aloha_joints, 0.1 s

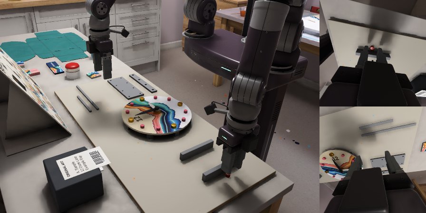R joints 1 26 26 84 1 44 -1, 493 -197 139, 1 1 -100, -1 -100 -1, 70. L joints 25 26 30 102 1 21 64, 383 340 56, 1 0 -100, 100 0 1, 28. Torso joints 715. Base. Camera 863 685 562, -50 -70 -51, -83 56 3
[0.441, 0.460, 0.522, 1.784, 0.009, 0.366, 1.123, 0.29, 0.024, 0.447, 0.454, 1.465, 0.013, 0.766, -0.022, 0.74, 0.715, 0.000, 0.000, 0.000]

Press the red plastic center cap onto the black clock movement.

[0.442, 0.459, 0.522, 1.785, 0.008, 0.365, 1.123, 0.29, 0.080, 0.491, 0.427, 1.408, 0.001, 0.801, -0.069, 0.74, 0.715, 0.000, 0.000, 0.000]
